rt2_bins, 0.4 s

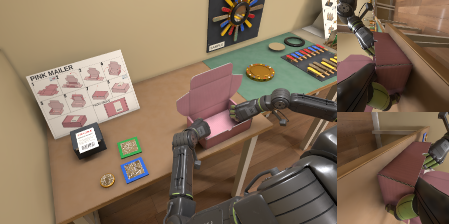R 541 -97 22, 77 -9 -63, -6 97 -21, 5, tips 16 36 125, 21 56 126, 4 54 125, -12 51 122, -27 51 109. L 528 123 24, 70 -6 -71, 3 100 -5, 6, tips 15 -34 124, 21 -55 124, 4 -55 124, -12 -55 122, -28 -55 109. Base. Camera -31 450 786, 67 -25 -70, -42 -91 -8

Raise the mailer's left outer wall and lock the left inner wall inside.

0 129 128 130 130 128 129 255 128 128 128 128 128 128 128 128 128 128 128 128 128 128 128 129 127 132 129 131 129 255 128 128 128 128 128 128 128 128 128 128 128 128 128 128 128 128 128 128
